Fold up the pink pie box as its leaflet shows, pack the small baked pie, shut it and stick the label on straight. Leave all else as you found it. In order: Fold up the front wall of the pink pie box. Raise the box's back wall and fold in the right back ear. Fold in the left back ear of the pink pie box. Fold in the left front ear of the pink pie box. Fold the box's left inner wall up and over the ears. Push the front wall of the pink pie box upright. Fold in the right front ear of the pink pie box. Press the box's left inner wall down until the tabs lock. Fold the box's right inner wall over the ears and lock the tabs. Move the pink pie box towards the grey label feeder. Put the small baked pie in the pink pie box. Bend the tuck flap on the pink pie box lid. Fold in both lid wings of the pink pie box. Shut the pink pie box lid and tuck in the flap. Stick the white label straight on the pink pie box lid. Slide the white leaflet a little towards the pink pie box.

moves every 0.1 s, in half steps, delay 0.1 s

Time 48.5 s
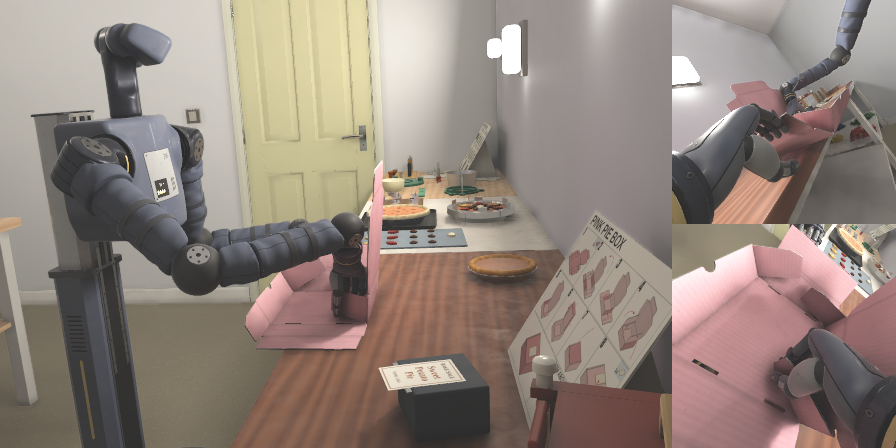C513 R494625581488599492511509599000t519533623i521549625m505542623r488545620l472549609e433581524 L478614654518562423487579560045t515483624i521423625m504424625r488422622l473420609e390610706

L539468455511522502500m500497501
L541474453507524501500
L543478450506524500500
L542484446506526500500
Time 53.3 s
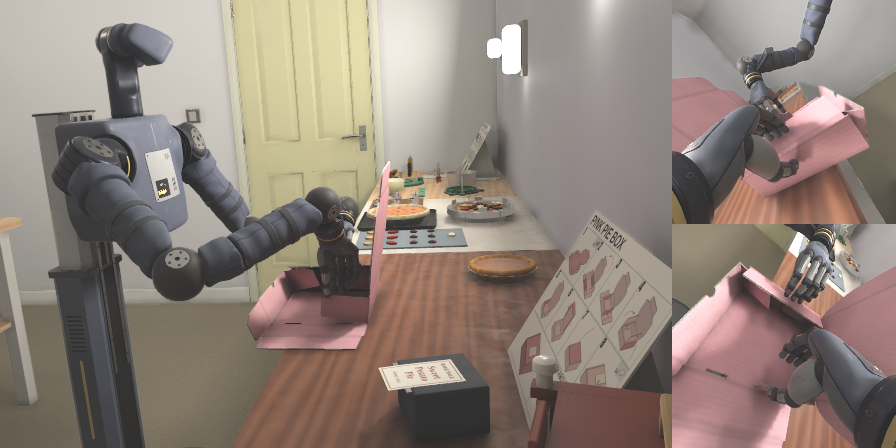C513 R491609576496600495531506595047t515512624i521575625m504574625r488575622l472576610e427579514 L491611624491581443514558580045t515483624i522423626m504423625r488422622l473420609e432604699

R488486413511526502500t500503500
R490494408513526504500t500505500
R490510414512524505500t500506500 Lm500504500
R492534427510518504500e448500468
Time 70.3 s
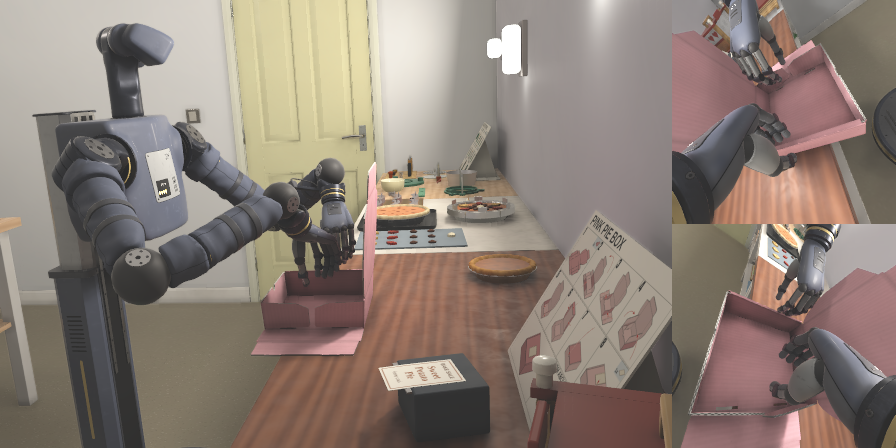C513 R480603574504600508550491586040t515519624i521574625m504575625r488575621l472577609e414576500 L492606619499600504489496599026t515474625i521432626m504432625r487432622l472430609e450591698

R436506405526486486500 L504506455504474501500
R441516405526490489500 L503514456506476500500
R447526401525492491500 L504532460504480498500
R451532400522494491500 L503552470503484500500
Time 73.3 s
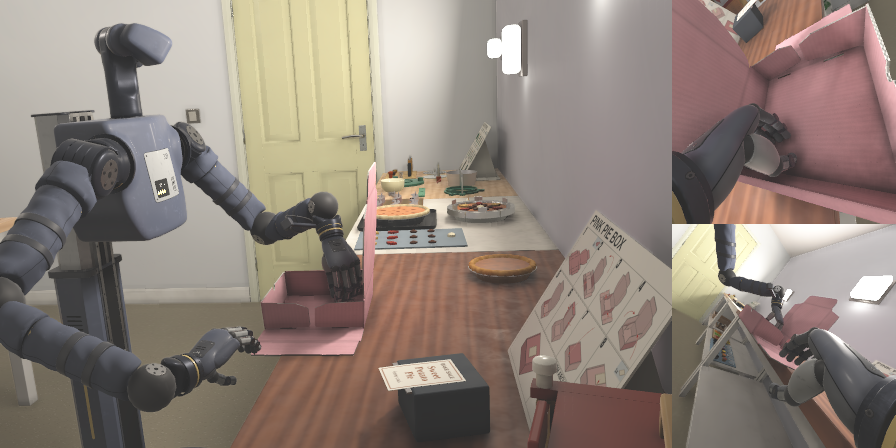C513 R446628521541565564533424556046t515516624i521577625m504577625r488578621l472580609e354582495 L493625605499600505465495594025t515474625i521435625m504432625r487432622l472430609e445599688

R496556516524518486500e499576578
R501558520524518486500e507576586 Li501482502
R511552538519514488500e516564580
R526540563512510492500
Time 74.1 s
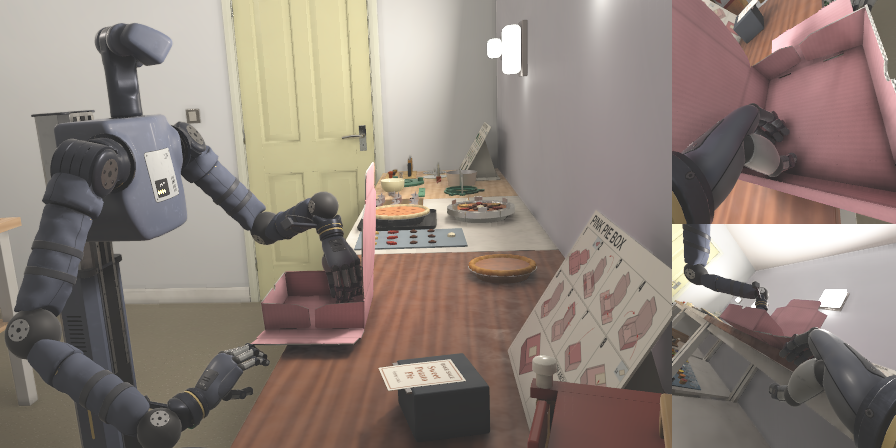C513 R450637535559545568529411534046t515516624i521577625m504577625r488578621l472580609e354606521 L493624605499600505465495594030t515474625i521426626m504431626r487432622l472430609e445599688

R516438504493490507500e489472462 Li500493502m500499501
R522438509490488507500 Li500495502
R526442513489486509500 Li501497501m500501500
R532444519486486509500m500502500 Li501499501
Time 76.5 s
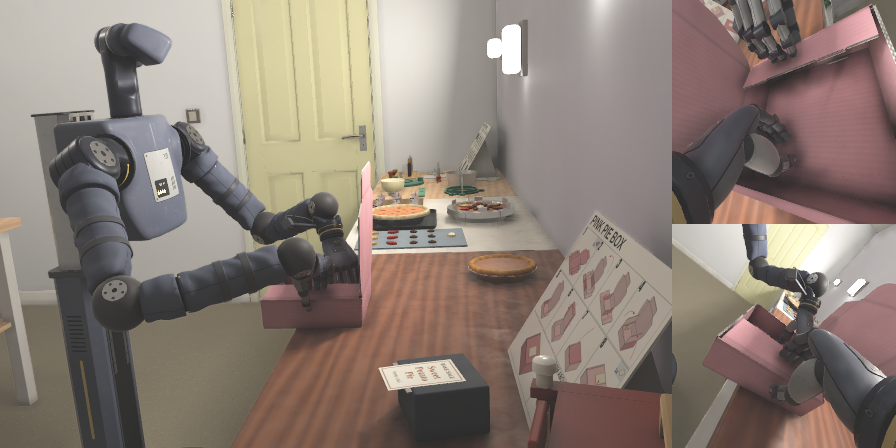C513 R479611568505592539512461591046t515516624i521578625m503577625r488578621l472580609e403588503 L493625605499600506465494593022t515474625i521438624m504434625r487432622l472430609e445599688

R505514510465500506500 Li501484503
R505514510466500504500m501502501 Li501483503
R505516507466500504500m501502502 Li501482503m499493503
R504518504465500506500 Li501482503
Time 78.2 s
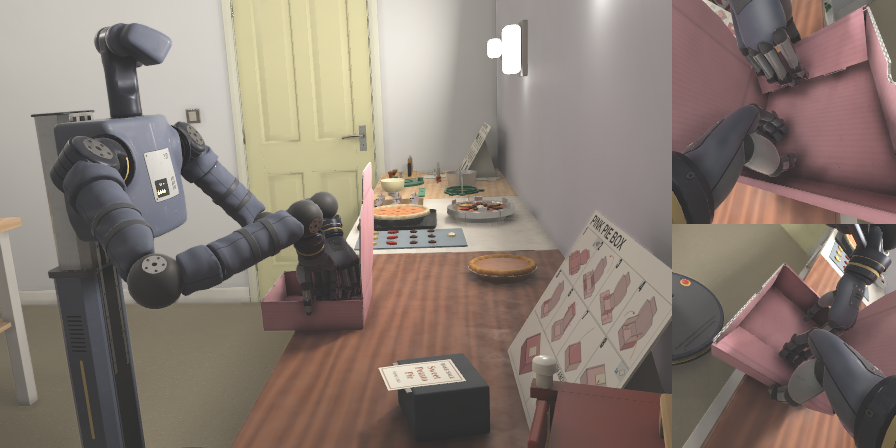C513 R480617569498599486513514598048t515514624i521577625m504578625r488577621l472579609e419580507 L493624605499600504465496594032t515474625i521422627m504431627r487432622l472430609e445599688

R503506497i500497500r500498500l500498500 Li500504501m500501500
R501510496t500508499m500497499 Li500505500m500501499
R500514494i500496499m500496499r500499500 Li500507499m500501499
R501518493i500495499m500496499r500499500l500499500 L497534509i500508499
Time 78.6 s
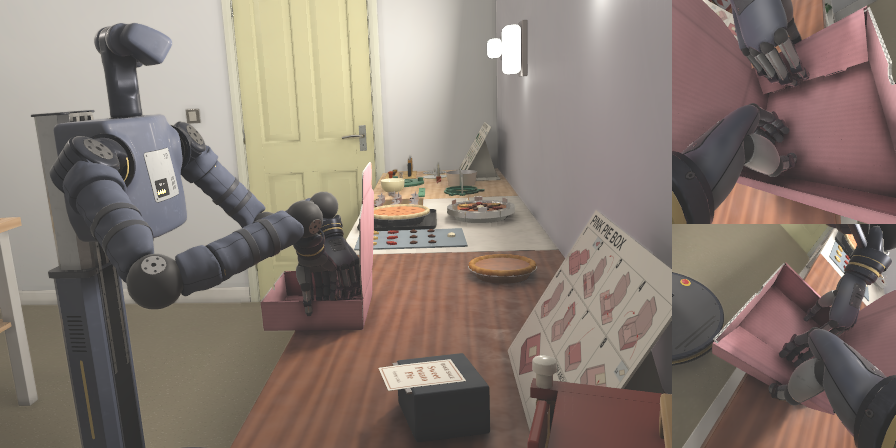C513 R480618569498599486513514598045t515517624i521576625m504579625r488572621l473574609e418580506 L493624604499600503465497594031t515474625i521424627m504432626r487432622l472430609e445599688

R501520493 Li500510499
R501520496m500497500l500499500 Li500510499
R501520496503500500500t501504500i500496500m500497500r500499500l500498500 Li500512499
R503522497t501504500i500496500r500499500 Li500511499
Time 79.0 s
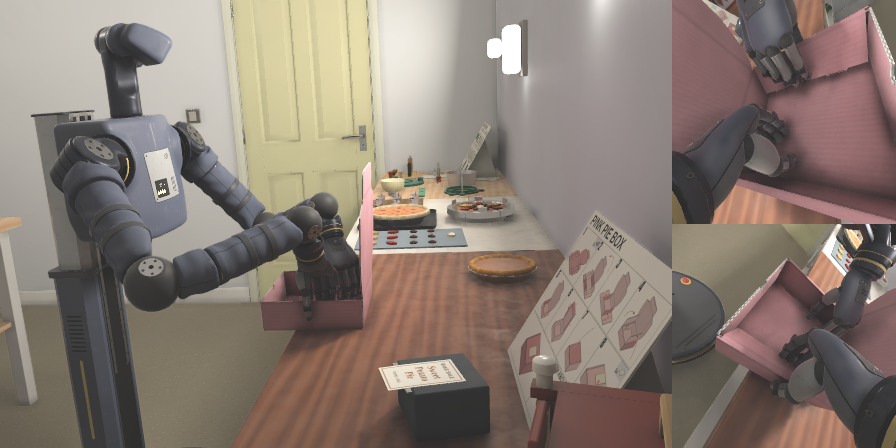C513 R479620568498599487513514598037t515522624i521573625m504575625r488571621l473573609e417581506 L493624604499600503465497594029t515474625i521427626m504433626r487432622l472430609e445599688

R503518497t500504499m500498500l500498500 Li499510499
R504512498t500504499i500497500m500498500l500497500 Li499508499
hold
Rt500502500 Lm500499500
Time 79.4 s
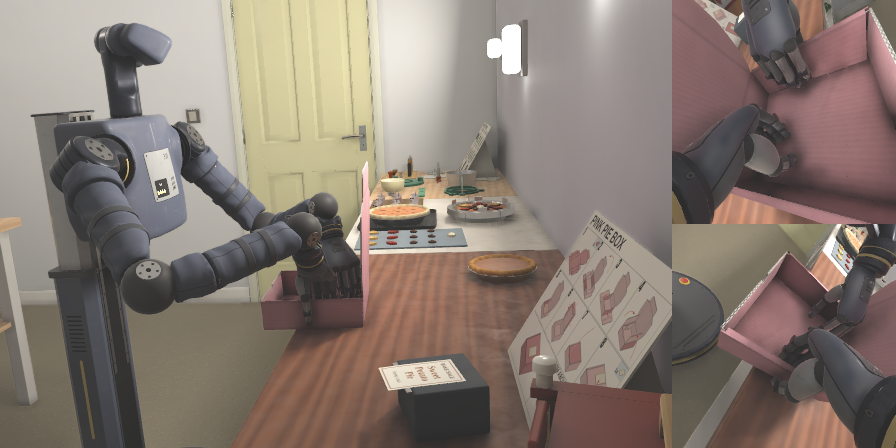C513 R479623568499599488514512598029t515527623i521570624m504572625r488570621l473571609e416582506 L493625604498600504465496594025t515474625i521435625m504434625r487432622l472430609e445599687

R503508497m500499500 Li500504499
R503508497 Li500503499m500498500
R503502500500500500500 L503502500500500500500i500502500
Li500502500m500498501
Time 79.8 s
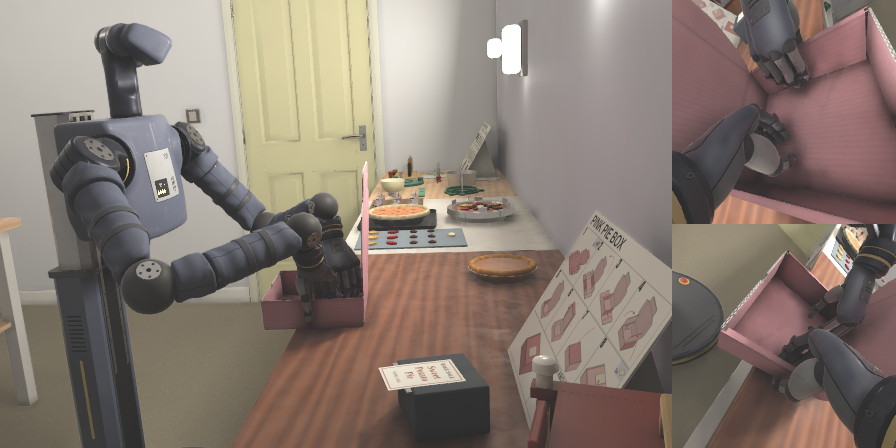C513 R479623568499599488513512598027t516529623i521570625m504572625r488571621l473569609e416582506 L493625604498600504465495594024t515474625i521435624m504434625r487432622l472430609e445599687

Rt500502500i499497500m500498500l500498500 Li500499501
Rt500504499m500498500 Li500496501m500500501
Rt500506499i500497500m500497500r500499500 Li500496501
Rt501507499i500496500l500499500 Li500496500
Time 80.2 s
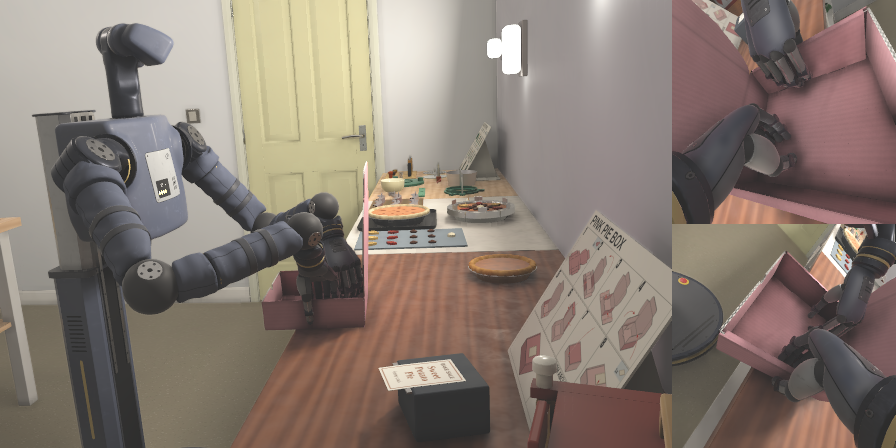C513 R480623568499599488514512598026t515528623i521568625m504571625r488570621l473568609e416582506 L493625604499600504465496594024t515474625i521436625m504432625r487432622l472430609e445599687

Rt501508498i500495499m500497499l500499500 Li500496500
R501506499t501510498i500494499m500496499r500499500l500498500 L499510504503500503500
R498510496499500501500t501511497 L496522510507500504500
R497512494t501509498 L493530513510502504500
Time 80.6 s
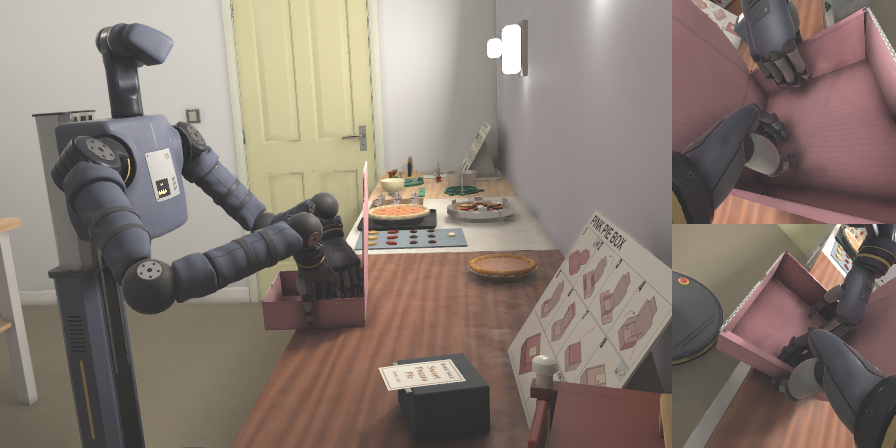C513 R480623568499599488514512598024t515529623i521567625m504569625r488569621l473566609e416582506 L493625604498600504465496594026t515474625i521433625m504432625r487432622l472430609e445599687

Rt501506499i500495500m500497500 L493530513
Rt501503500i500496500
Rt501501500i500497500m500498500 Li501499502m500501501
Rt501500500i500499500m500499500
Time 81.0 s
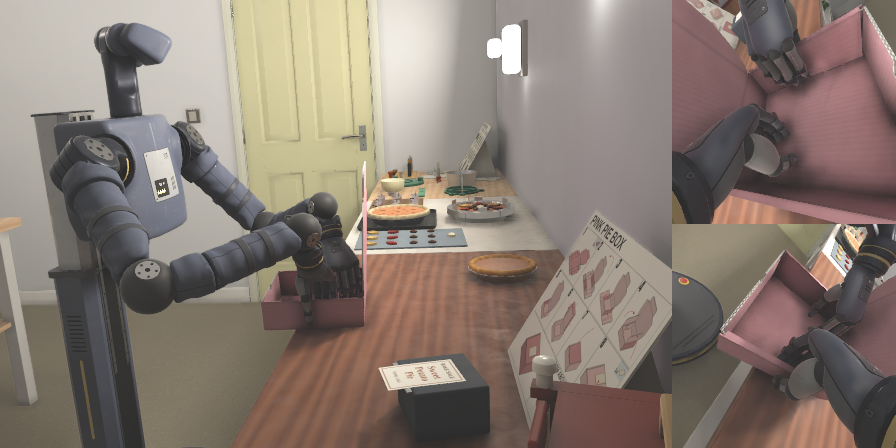C513 R479623568499599489514511598023t515530623i521567625m504569625r488569621l473565609e415582506 L493625604499600505466495594027t515474625i521432625m504432625r487432622l472430609e445599688

R501512496499496501500t502508498i500495499m500497499r500499500 Li501500502
R501512501501490501500t503519494i499490497m500494498r500498500 Li500500501m500501500
R502514504504488501500t503520493i499489497
R500512500507492501500t502522493i500488497m500494499r500498499l500499500
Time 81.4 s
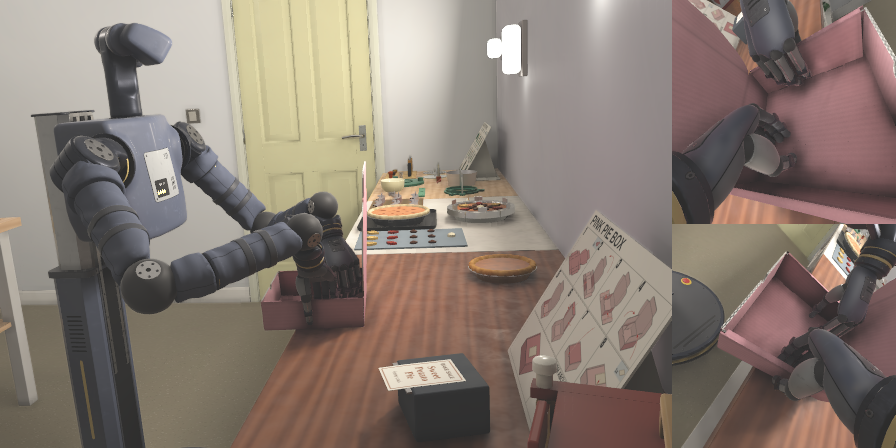C513 R479623568499599489510511599022t516530623i521566625m504568625r488568621l473565609e416582506 L493625604498600505466495594026t515474625i521432626m504433626r487432622l472430609e445599688

R500512497507498501500t502523492i500488497r500497499
R501512496507500501500t502523492 Lm500499500
R501512493507500501500t502523491i499486496m500494498
R501512493507500501500
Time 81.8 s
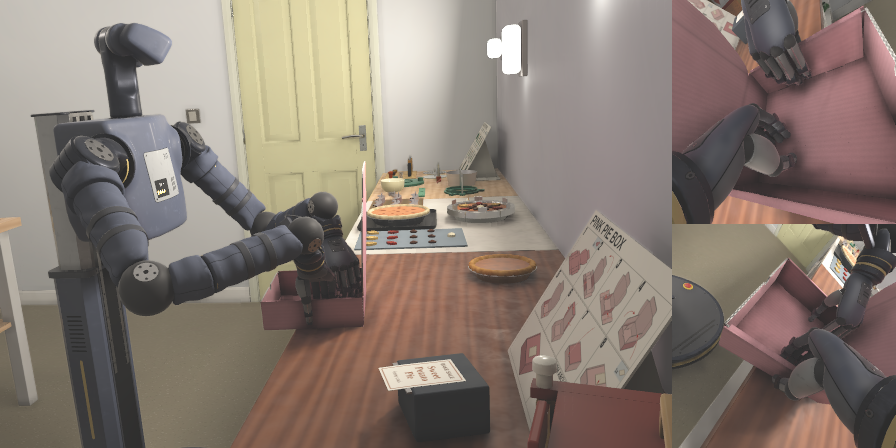C513 R479623568500600495507505600021t516531623i521566625m504567625r488566621l473565609e415583506 L493625604498600505466495594025t515474625i521433625m504433625r487432622l472430609e445599688

R501510493508500500500t502524491i500484495m501492497
R501510493508500500500
R501508493510500501500t502525490i500481494m501490497r500497500l500498500
R501508496510500501500
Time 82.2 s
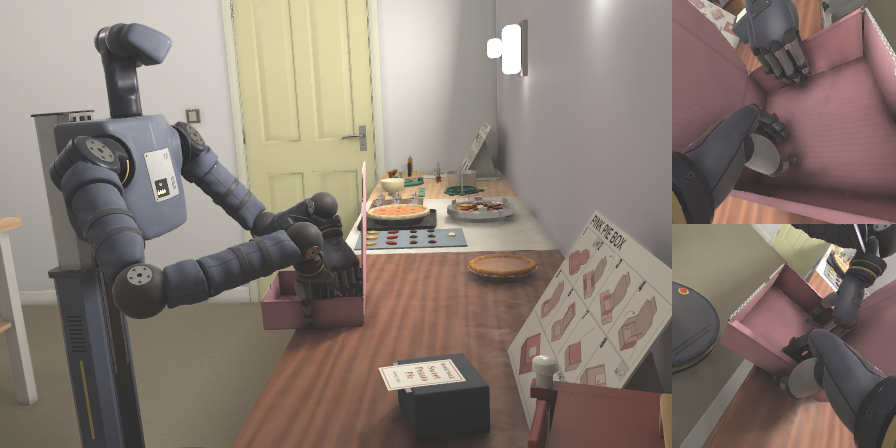C513 R479623567501600502507498600016t516535622i521566625m504567625r488566621l473565609e412584505 L493625604498600505466495594025t515474625i521434625m504433625r487432622l472430609e445599688

R501506496510500501500t502523490i499481494m500490497r500496499l500498500 Li500497501
R503504497511500500500t502523490i499482493m500491497l500498500
R503502497511500500500t502522490i498481493m500491497r500497499
R503500497511500500500t502522490i498481493m500492497r500498500l500498500 Li500494501
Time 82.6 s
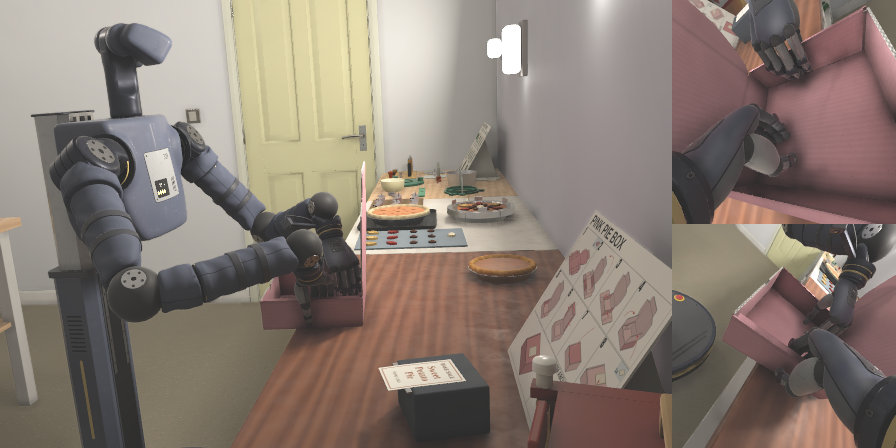C513 R479624566501600509507491599004t517542620i522560624m504561624r488563620l473562609e410585504 L493625605498600505466495594024t515474625i521435625m504434625r487432622l472430609e445599688

R506500497508500500500 Lm500498501
Rt502523489i500480492m500490496r500498500l501497499
Ri500478491r500497499l501496499 Li501493502m500498501
hold
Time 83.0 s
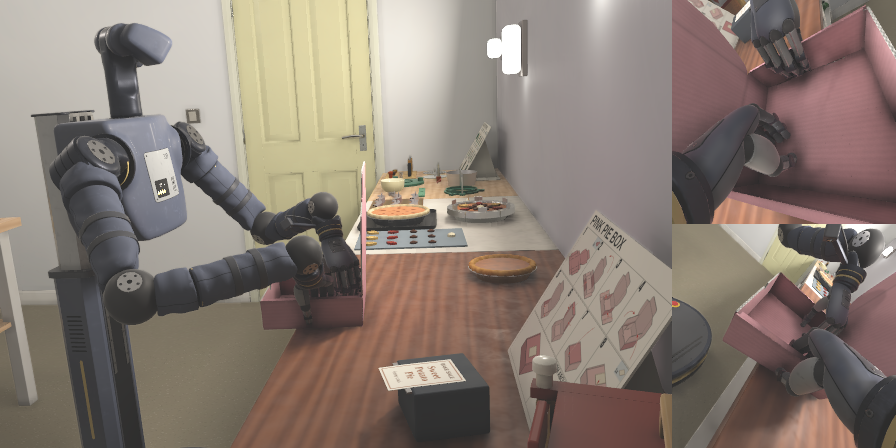C513 R478623566501599515507485599003t516542621i521560625m504561625r487562621l472562609e409585504 L493625605498600505466494594025t515474625i521435624m504433625r487432622l472430609e445599688

hold
R501502499t501514495i499488496m501495498r500498500l500499500 Li500493503
R500500500t500502500i499499500m500499500r500500501l500501500 Li500492503m499498502
R497484506487504502500t500499500i500502500m500501500r500502500l500502500
R498466511477506504500t500498499i500502499m500503499r500503499l500503500 Li500491502
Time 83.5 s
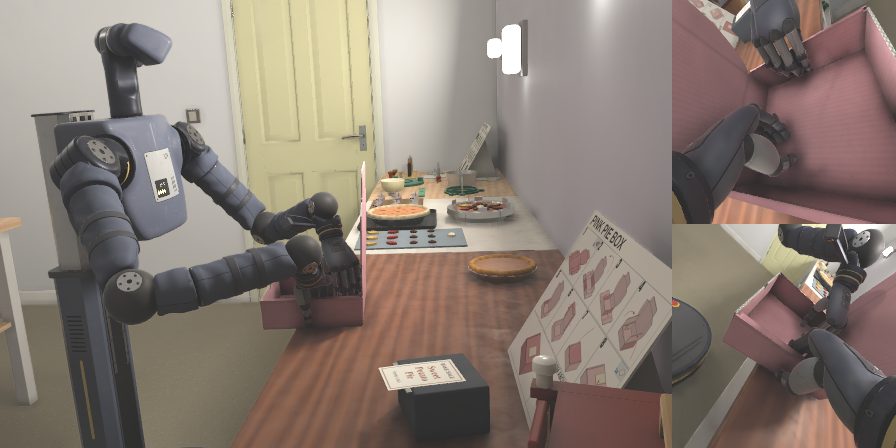C513 R478623566501599514507486599006t516541622i521561626m504561625r487562622l472563609e408585504 L493625605498600505466494594024t515474625i521435625m504433625r487432622l472430609e445599688

R498446511479506502500t500498499i500503499m500504499r500504499l500504500 Lm500497501
R499440504486504501500t500495500i500505500m500505500r500505500l500506500 Li501490502
R501446487t500492501r500502501l500504500 Li501489502
R500460473499500501500t500491502r500501501
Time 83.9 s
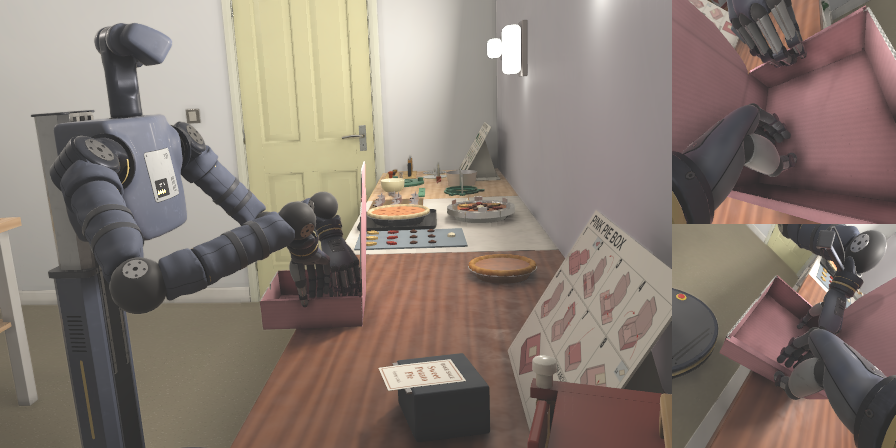C513 R477611567500600500511500599016t516534622i522565625m504566625r487567621l473569609e413580502 L492625605498600505466494594025t515474625i521434625m504433625r487432622l472430609e445599688

R501494476t500494502
R502524489i499501500 L497524506i500489502
R506540497 L487488502507496504500
R504548496 L476446497507494504500
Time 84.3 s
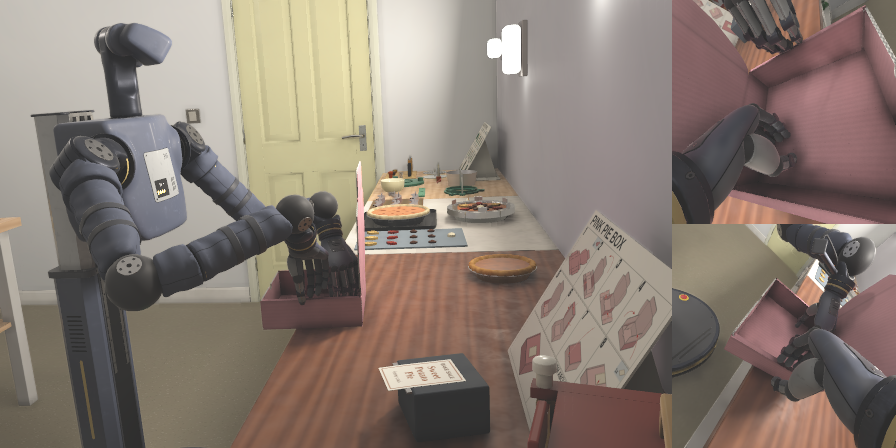C513 R476609563500600501511499599024t515527624i521564624m504566624r487567621l473570609e412578500 L492624605498600506465493594027t515474625i521431626m504431626r487432622l472430609e445599688

R501548493i500505502m500502502 L477410492i501500500m500501500
Ri500507503m500504503 L479406499500504500500i500507499
Ri500509504m500506503 L489436520497518500500i500508499m500502500
R501540490i499510504 L500472541494530500500m500501499
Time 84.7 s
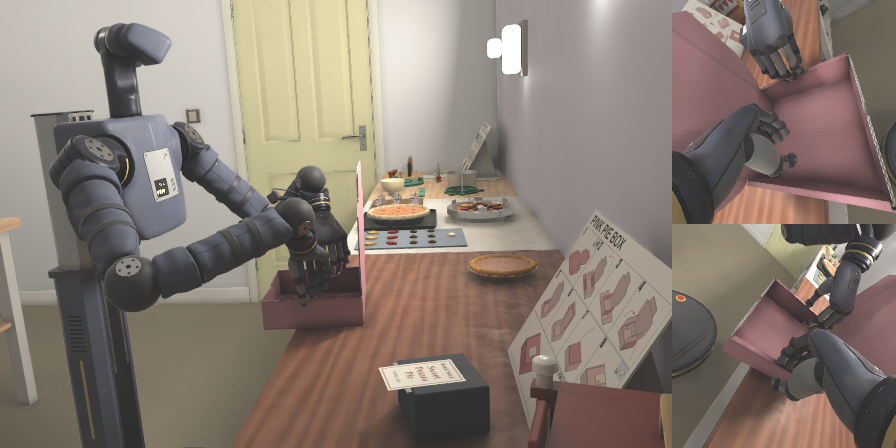C513 R477610564501600503511497599021t515527624i521562623m504564623r487567621l473570609e411579500 L486607606498600507466492594028t515474625i521429626m504431626r487432622l472430609e450595687

R501504493i499510504m500507504 L505492551493534502500
R503472497i499511504 L505498551493536502500
R519470515i500506502m500504502 L505498551494536500500
R529490530i501497499m500499499 L500502550493534499500
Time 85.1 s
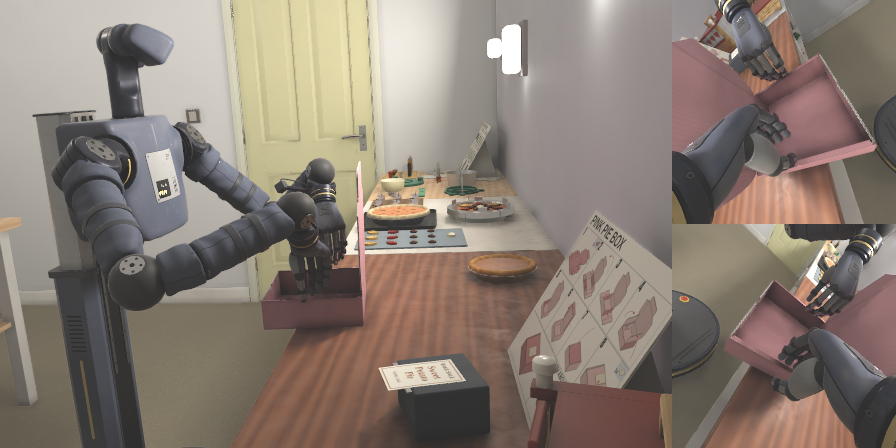C513 R478606563499600501511499599030t515527624i520573627m504571627r487567621l473570609e412578500 L487604616499600503492497600026t515474625i521432626m504432625r487432622l472430609e449593696

R522524526i501494498m500497498 L500526533496522499500
R513546512 L500552511
R504558501 L501564499
R500554497m500499500 L500560497
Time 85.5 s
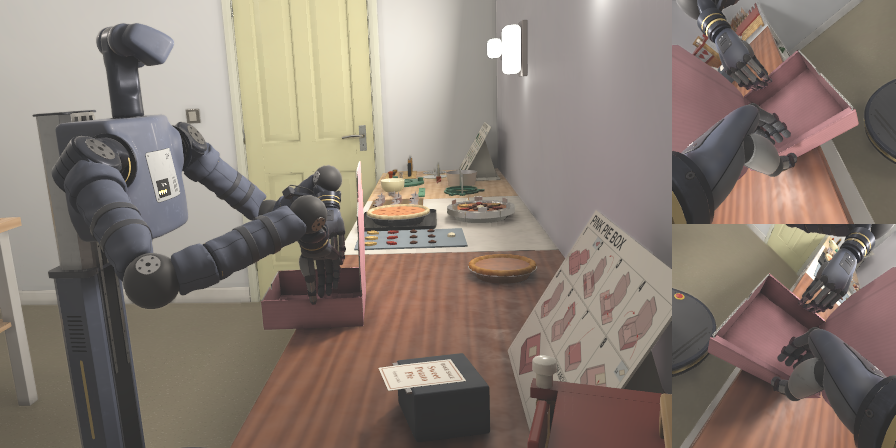C513 R482612568499600500511500599026t515527624i521568625m504568625r487567621l473570609e417579504 L486612622500600500505500600026t515474625i521432626m504432625r487432622l472430609e446593702

R499534499 L499536499
L499512501
hold
hold
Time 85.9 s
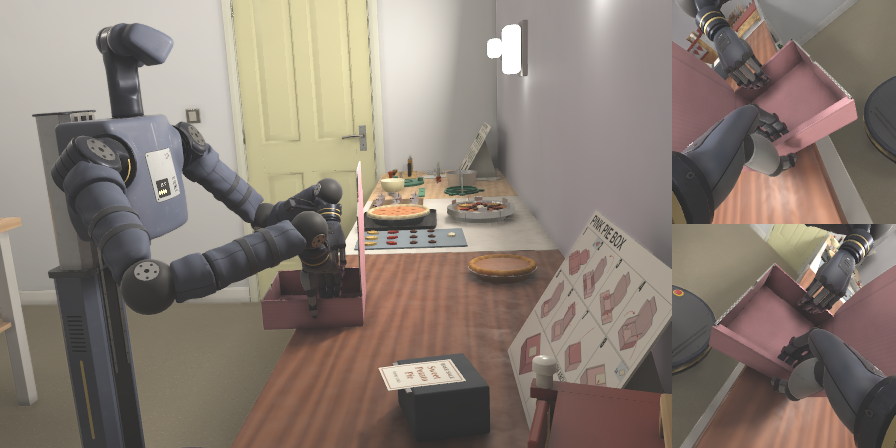C513 R482618567500600500511500599026t515527624i521567625m504567625r487567621l473570609e415582505 L486618622500600500505500600026t515474625i521432626m504432625r487432622l472430609e443595702

hold
hold
L499500501
R496498499 L496498502
hold
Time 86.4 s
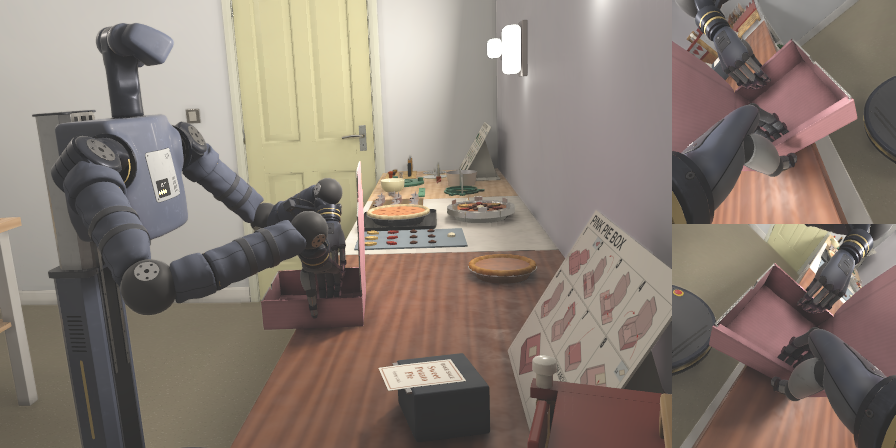C513 R482618567500600500511500599026t515527624i521567625m504567625r487567621l473570609e415582505 L486618622500600501505499600026t515474625i521432626m504432625r487432622l472430609e443595703

R499500499
hold
hold
Rt500503500i500497500m500497500r500497500l500497500 Lt500496499i500506499m500503500r500504500l500504500
R501500499t500504500i500495500m500495500r500495500l500495500 Lt500495499i500507499m500505500r500506500l500505500
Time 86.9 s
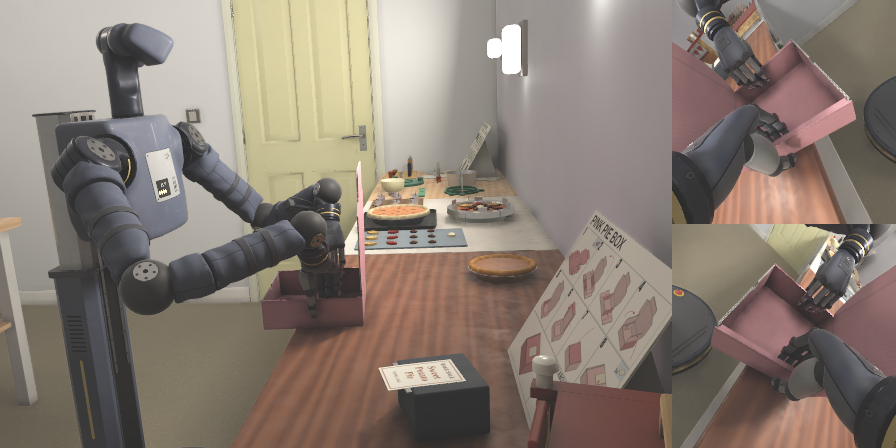C513 R482618567500600500511500599026t515527624i521567625m504567625r487567621l473570609e415582505 L486618622500600501505499600026t515474625i521432626m504432625r487432622l472430609e443595703

Rt500504500i500495500m500495500r500495500l500495500 L499500499500498500500t500495500i500506500r500506500l500506500
R503500500t500504500i500495500m500495500r500495500l500495500 Li500505500m500505500r500506500l500506500
R503500500500498500500t500504500i500495500m500495500r500495500l500495500 Lt500497500i500505500m500505500r500506500l500506500
R501498499t499504500i500495500m500495500r500495500l500495500 L501496499t499496500i500506500m500505500r500506500l500506500
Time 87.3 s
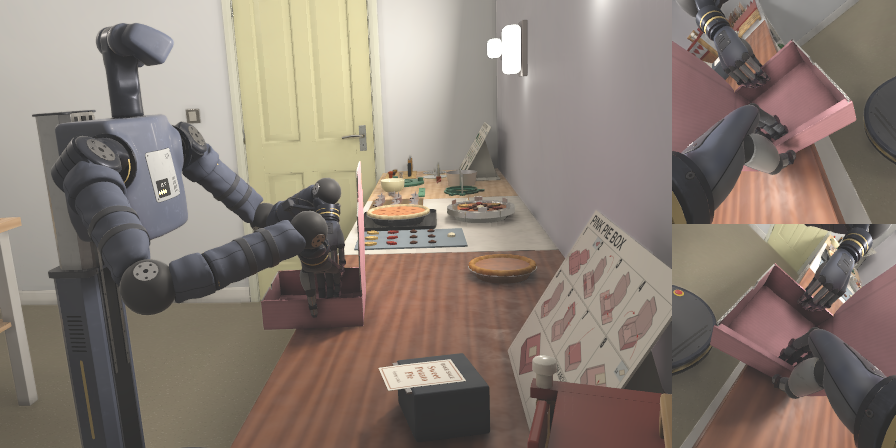C513 R482618567500600500511500599015t516531624i521562625m504562625r487562622l473564609e415582505 L486618622500600501504499600014t516468624i521440626m504438625r487439622l472437609e443595703

R500482500t499504500i500495500m500495500r500499500l500495500 L501480499t499496500i500505500m500505500r500501499l500506500
R500466500t500504500i500499500m500500499l500495500 L500466500t500496500i500500499m500505500l500506500
R500474497t500501500i500498499m500498499r500499500l500494500 L500474503t500499500i499503499m500501500r500502499l501501500
R500490497t501506498i499495498m500496498r500498499l500499500 Lt501492498i499506498m500501499r500501500l501502499
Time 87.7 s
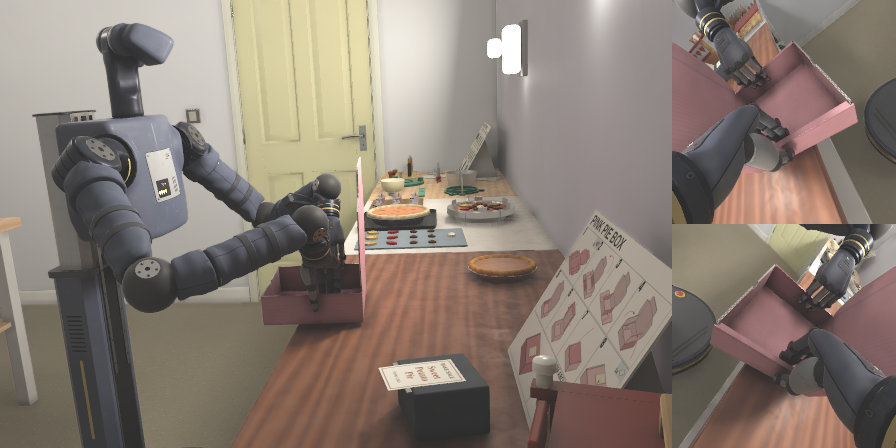C513 R482614567500600500510500599008t515535625i521558626m504558626r487559622l472558610e416581505 L486614622500600500504500600008t515466625i522443626m504443626r487442622l472443610e444594702

Rt501512495i499491497m500494498l501497499 Lt501486495i499510497m500503498r501502500l501503499
Rt502517494i499490497m501494498r501497499l501496499 Lt502483494i499512496m500505497r501503499l501503499
Rr501498499l501497499 Li499511496
Lm501505498r500503499 B501500499
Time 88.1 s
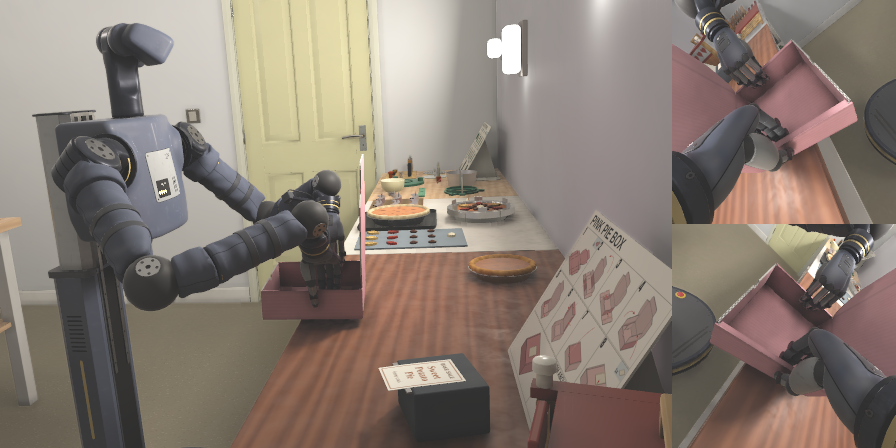C513 R482613567499600500510500600005t515537624i521556625m504557625r487558621l472557610e417580505 L486613622500600500504500600005t515464624i521444626m504443625r488442622l472443610e445593702

Rl501497499 Li500511496 B508500494
B522500485
B537499475
L508506497 B549499468
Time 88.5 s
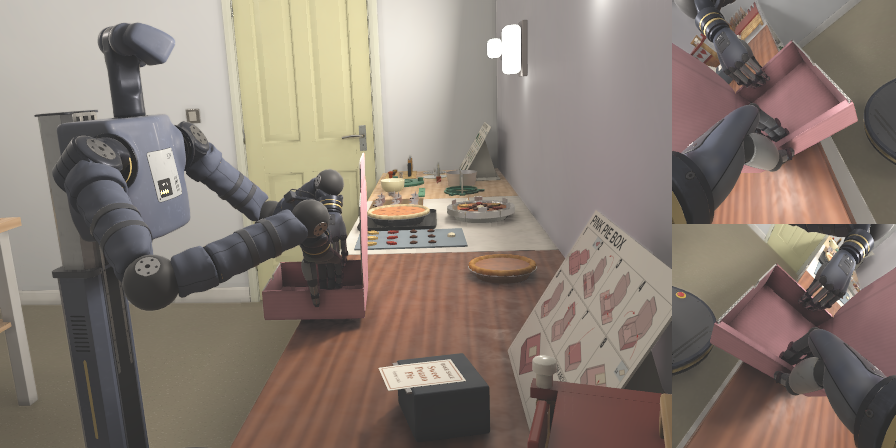C513 R484612564500600500511500599005t515537624i521556626m505557626r488558621l472557610e419580503 L489612619500600500506500600005t515464624i522445626m504443625r487443622l472443610e450593700

B555498465
R501502496500502500500 B555498464
B550498467
B540499474
